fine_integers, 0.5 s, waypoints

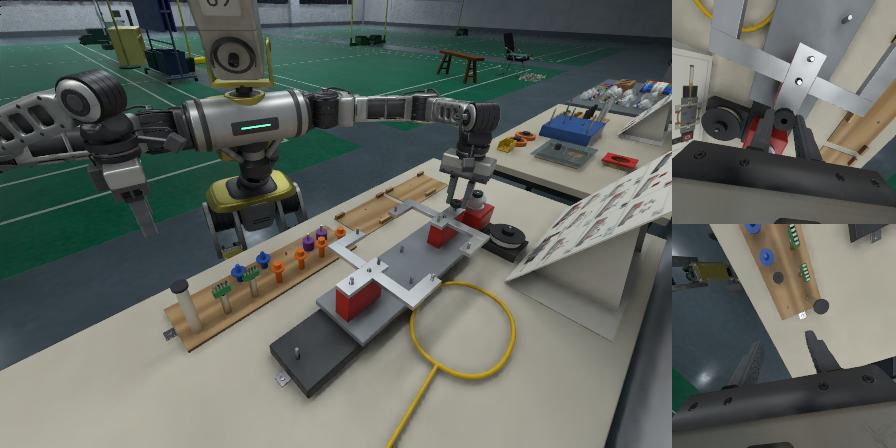R 330 -268 245, 0 0 -100, 100 9 0, 58. L 438 405 158, 0 0 -100, -91 -42 0, 27. Base. Camera 879 -180 559, -72 38 -58, 47 88 1
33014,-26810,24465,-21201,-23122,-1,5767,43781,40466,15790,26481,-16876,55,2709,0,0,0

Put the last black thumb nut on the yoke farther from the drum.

32957,-26103,23074,-21000,-23305,-3,4567,43801,40492,15218,26472,-16867,61,0,-6,1,-2
